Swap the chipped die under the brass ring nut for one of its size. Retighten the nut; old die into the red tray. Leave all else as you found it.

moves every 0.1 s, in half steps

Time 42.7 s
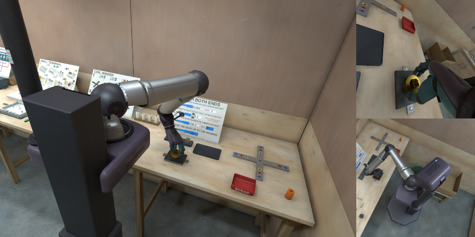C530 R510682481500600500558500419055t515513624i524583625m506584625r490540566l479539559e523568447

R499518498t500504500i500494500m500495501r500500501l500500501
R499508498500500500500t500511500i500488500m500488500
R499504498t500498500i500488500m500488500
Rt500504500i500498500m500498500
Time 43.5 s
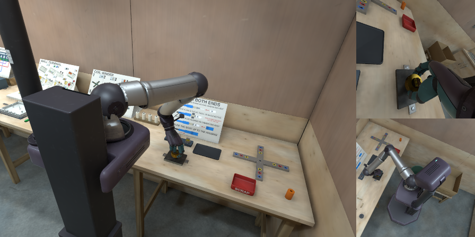C530 R510684481500600500558500419045t515518624i524577625m506578625r490540564l479539557e522570448

Rr500500497
Rr500500497l500500498
Rr500500497l500500498
hold
Rr500501497l500501498
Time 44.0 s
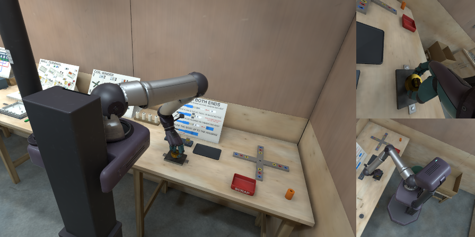C530 R510684481500600500558500419045t516518624i524577625m506578625r490540560l479539554e522570448

R501498497500488500500
R501498497500466500500
R501498497500432500500r500501498l500501498e494476507
R499498498500398500500
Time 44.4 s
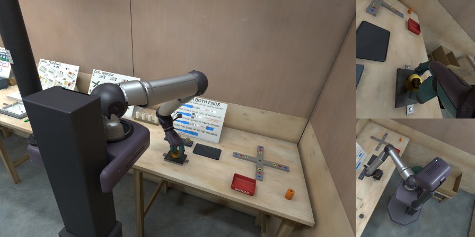C530 R510684481500600500571500429045t516517624i524576625m506578625r490541557l479540552e522568448

R499498498500374500500e495454502
R499498498502362499500t502534490i498483497r499502499l500501499
R501498497502358499500
R501498497502358499500e508446479
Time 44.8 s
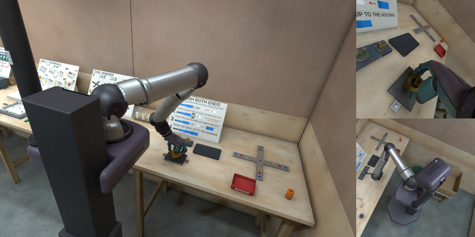C530 R510684481500600500600500498045t516517624i524576625m506577625r490543556l478542551e521560448

R501498497502358499500t502533491i499485497m500485496
R501498497502358499500t501532491i499486497m500486496e529460447
R501498497502356499500t501531492m500487496
R501498497502356499500t501530493i498487498m500488497e544476414
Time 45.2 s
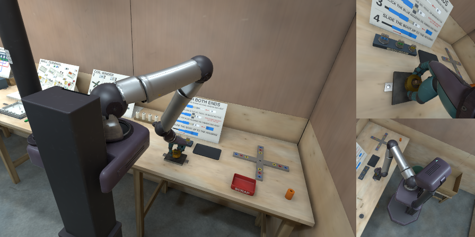C530 R509684481499600500569500572045t515516624i524575625m506577625r490543556l478542550e525552441

R501498497502358499500t502529493i498488498e556492386
R501498497502360499500e571526342
R501498497502364499500t502528493
R503498497502372499500t502529493e564620284
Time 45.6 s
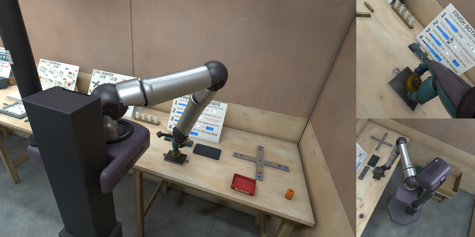C530 R509684481499600499494501600045t514516624i523575625m506577625r490543556l478542550e535554419

R507498497501380497500
R508496498504380498500t503531492i499487497e514650373
R508496498503374501500e497630451
R506496499503366503500t502532491i498486497m500486496
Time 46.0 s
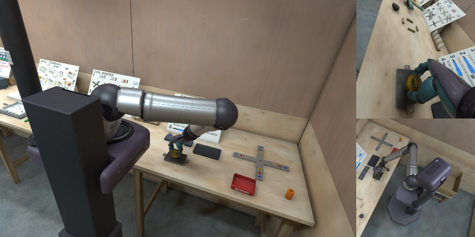C530 R509684480501600499430501571045t516517624i524576625m506578625r490543556l478542550e540576396

R505496502502362504500t502533491i498484497m499484496
R503496501501378502500i498483497
R501496502501400502500t501528493i499485497m500486496
R501496502500438500500t500512498i499494499m501494499
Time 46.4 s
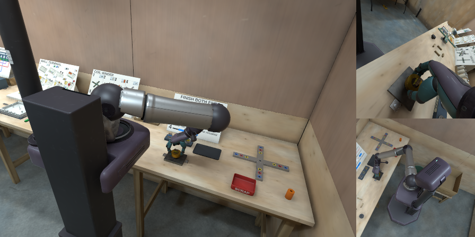C530 R510684480500600500400500506045t516518624i524577625m506578626r490543556l478542550e538584408

R501496502500468500500t500499500i500501500m501500500
Rt500497500i500503500m500503500
Rt499495500i500504500m500504500
Rt499492500i499506500m500506500r500499504l500499503
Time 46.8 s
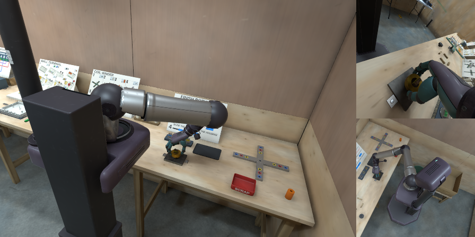C530 R510683481500600500400500492052t516515624i524581625m506582626r490543556l478542550e537584412

Rt499495500m500505499
Rt499498500i500501500m500501499r500498507l501498506
Rm500498500l501499503
R497500499500518500500i500498500m500497500r500501503l501498503
